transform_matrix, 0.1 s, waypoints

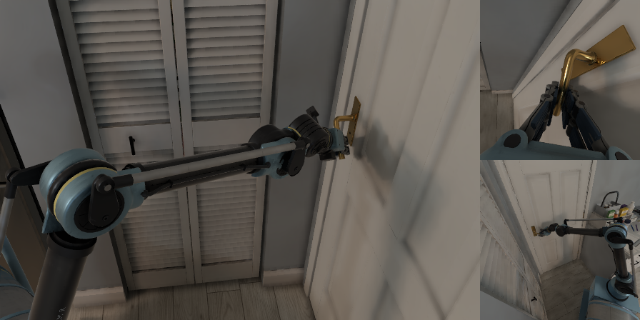R 446 922 967, 3 78 -62, 84 32 45, 15. Camera 822 -53 1789, -45 61 -66, 80 61 1
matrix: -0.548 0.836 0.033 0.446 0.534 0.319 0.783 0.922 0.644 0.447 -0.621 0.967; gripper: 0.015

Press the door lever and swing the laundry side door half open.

matrix: -0.544 0.838 0.035 0.413 0.544 0.322 0.775 0.884 0.638 0.441 -0.631 0.967; gripper: 0.001
